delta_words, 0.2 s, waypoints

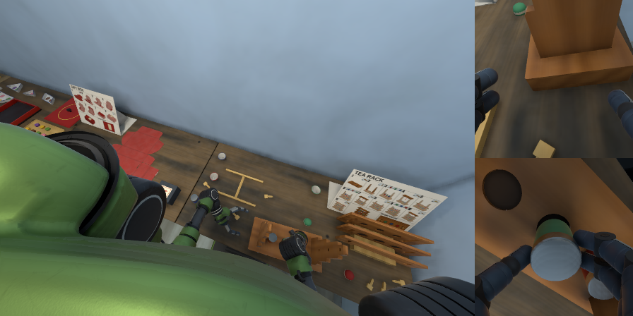R 262 906 44, -2 100 -1, -87 -2 -49, 37, tips 0 -27 145, 12 27 147, -12 27 146. L 23 916 142, 85 50 -17, -33 26 -91, 106, tips 0 62 145, 12 -61 147, -12 -61 146. Base. Camera 1770, 0 86 51, 100 0 0

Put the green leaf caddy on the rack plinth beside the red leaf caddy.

R down 23 close 15t500508498i500494499m500493499 L right 1 up 1 tipaway 0 open 1t500500500i500499500m500499500 B500500500
